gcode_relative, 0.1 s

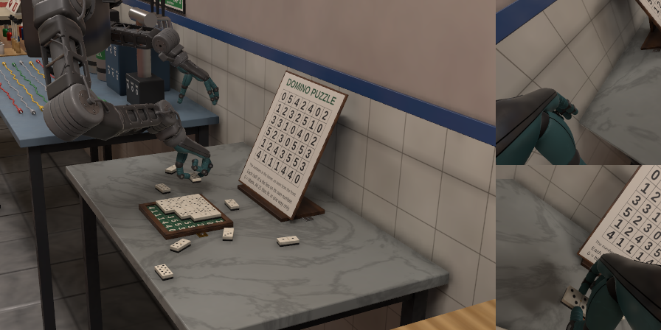R 345 -115 50, -1 -1 -100, 89 45 -1, 11, tips 17 29 106, 17 64 108, 7 45 63, -10 43 56. L 295 352 155, 0 0 -100, -100 0 0, 96, tips 15 12 123, 21 -106 124, 4 -106 125, -13 -107 122. Camera 586 -1941 755, -5 94 -34, 100 6 2

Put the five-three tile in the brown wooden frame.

T1 G91 G1 X-4.6 Y-24.4 Z0.4 A0.0 B-0.3 C0.9 S0.1
